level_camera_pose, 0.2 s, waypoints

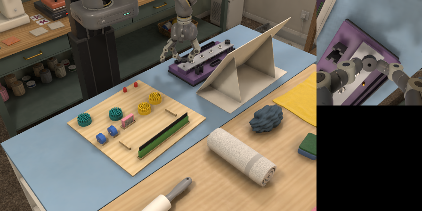R 83 840 1347, 1 100 -1, -97 1 26, 21, tips 0 -23 176, 30 95 176, 0 21 178, -30 101 174. Base. Camera 1808, -3 64 77, 100 4 0
R521710587501600499403501526021t500500500i500500500m500500500r500500500 B500500500

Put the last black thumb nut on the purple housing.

R521712587500600500403500525006t500509497m500486495
